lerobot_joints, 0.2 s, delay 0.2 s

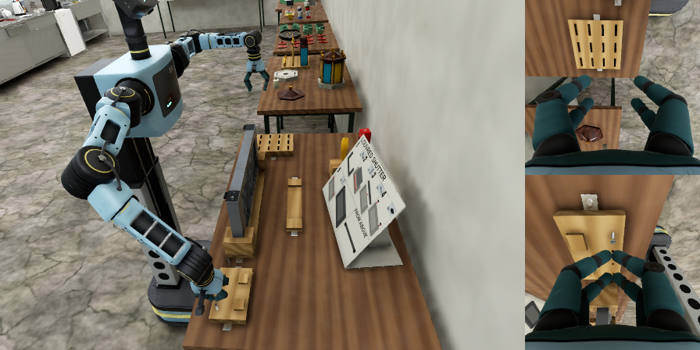R joints 71 85 -119 79 -56 49 -27, 316 -504 91, 0 31 -95, -100 0 0, 0, tips 19 -9 131, 19 7 130, -19 7 131, -19 -8 131. L joints 106 98 -104 113 88 -92 16, 365 459 329, 1 1 -100, -100 -1 -1, 57, tips 18 36 131, 19 -37 131, -19 -36 131, -19 36 131. Torso joints 799. Base. Camera 562 -1030 892, -11 80 -59, 99 9 -8
{"right_j1.pos": 71.2, "right_j2.pos": 85.1, "right_j3.pos": -118.8, "right_j4.pos": 78.7, "right_j5.pos": -56.4, "right_j6.pos": 48.8, "right_j7.pos": -26.7, "right_grip.pos": 0, "right_thumb_x.pos": 18.9, "right_thumb_y.pos": -8.5, "right_thumb_z.pos": 130.6, "right_index_x.pos": 18.6, "right_index_y.pos": 6.9, "right_index_z.pos": 130.3, "right_middle_x.pos": -18.6, "right_middle_y.pos": 7.0, "right_middle_z.pos": 130.9, "right_ring_x.pos": -18.6, "right_ring_y.pos": -7.7, "right_ring_z.pos": 131.1, "left_j1.pos": 106.1, "left_j2.pos": 98.1, "left_j3.pos": -104.3, "left_j4.pos": 113.2, "left_j5.pos": 88.1, "left_j6.pos": -91.9, "left_j7.pos": 15.6, "left_grip.pos": 51, "left_thumb_x.pos": 18.2, "left_thumb_y.pos": 36.3, "left_thumb_z.pos": 131.1, "left_index_x.pos": 18.6, "left_index_y.pos": -36.5, "left_index_z.pos": 131.3, "left_middle_x.pos": -18.6, "left_middle_y.pos": -36.4, "left_middle_z.pos": 131.1, "left_ring_x.pos": -18.6, "left_ring_y.pos": 36.3, "left_ring_z.pos": 130.9, "t1.pos": 799.3, "forward.pos": 0.0, "left.pos": 0.0, "turn_left.pos": 0.0}

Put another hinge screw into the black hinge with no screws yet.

{"right_j1.pos": 66.6, "right_j2.pos": 80.2, "right_j3.pos": -119.6, "right_j4.pos": 73.5, "right_j5.pos": -50.2, "right_j6.pos": 45.5, "right_j7.pos": -31.3, "right_grip.pos": 5, "right_thumb_x.pos": 18.9, "right_thumb_y.pos": -12.6, "right_thumb_z.pos": 131.6, "right_index_x.pos": 18.6, "right_index_y.pos": 11.9, "right_index_z.pos": 131.3, "right_middle_x.pos": -18.6, "right_middle_y.pos": 12.0, "right_middle_z.pos": 130.9, "right_ring_x.pos": -18.6, "right_ring_y.pos": -11.7, "right_ring_z.pos": 131.1, "left_j1.pos": 106.1, "left_j2.pos": 98.1, "left_j3.pos": -104.3, "left_j4.pos": 113.2, "left_j5.pos": 88.1, "left_j6.pos": -91.9, "left_j7.pos": 15.6, "left_grip.pos": 51, "left_thumb_x.pos": 18.2, "left_thumb_y.pos": 36.9, "left_thumb_z.pos": 131.2, "left_index_x.pos": 18.6, "left_index_y.pos": -36.9, "left_index_z.pos": 131.3, "left_middle_x.pos": -18.6, "left_middle_y.pos": -37.1, "left_middle_z.pos": 131.0, "left_ring_x.pos": -18.6, "left_ring_y.pos": 36.7, "left_ring_z.pos": 131.0, "t1.pos": 799.3, "forward.pos": 0.0, "left.pos": -0.1, "turn_left.pos": 0.0}
